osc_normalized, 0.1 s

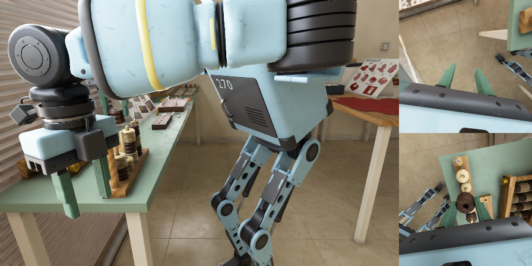R 509 14 982, -1 -1 -100, 89 -46 0, 40. L 602 301 911, 0 1 -100, -84 -54 -1, 46. Base. Camera 580 646 1109, -43 -85 -32, -88 47 -5

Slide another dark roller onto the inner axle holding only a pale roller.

[-0.008, -0.011, -0.048, 0.000, 0.000, 0.000, 0.47, 0.000, 0.000, 0.000, 0.000, 0.000, 0.000, 0.17, 0.000, 0.000, 0.000]
